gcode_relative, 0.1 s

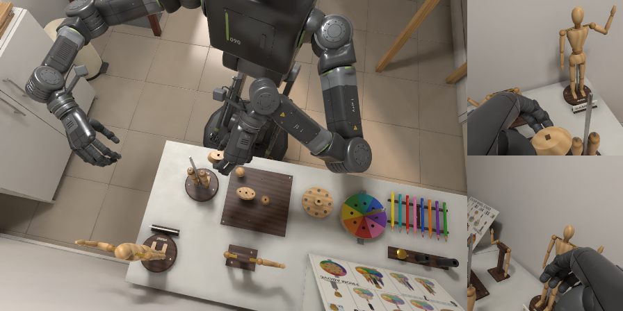R 536 -184 313, -6 57 -82, 68 62 38, 50, tips 15 14 125, 21 79 126, 4 80 125, -12 80 122, -27 82 109. L 427 78 283, 14 -42 -90, -94 -34 1, 34, tips 15 -23 124, 24 -72 125, 7 -72 125, -10 -41 58, -22 -41 52. Base. Camera 645 222 1033, -30 -14 -94, -43 90 0

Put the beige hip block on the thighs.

T1 G91 G1 X0.0 Y0.0 Z0.0 A0.0 B0.0 C0.0 S50.1
T2 G91 G1 X8.0 Y-11.1 Z17.8 A0.1 B0.0 C-1.4 S19.5
